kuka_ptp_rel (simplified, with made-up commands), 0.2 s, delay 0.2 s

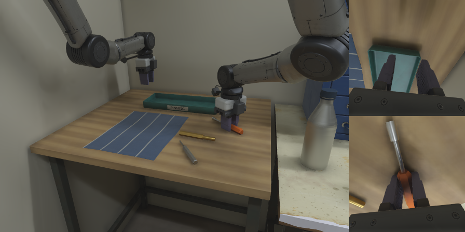R joints 30 24 -70 81 39 -73 -7, 418 -126 12, 0 0 -100, 88 -48 -1, 20. L joints 24 6 1 71 5 -95 95, 545 300 98, 0 0 -100, 99 15 0, 40. Torso joints 546. Base. Camera -336 -348 372, 80 46 -38, 49 -87 -3

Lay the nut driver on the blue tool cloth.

R: PTP_REL {A1 0.87, A2 0.12, A3 -0.10, A4 5.49, A5 0.08, A6 -4.62, A7 1.87}
R: GRIP(0.4)
L: PTP_REL {A1 -0.07, A2 0.11, A3 0.04, A4 0.11, A5 0.03, A6 -0.07, A7 -0.07}
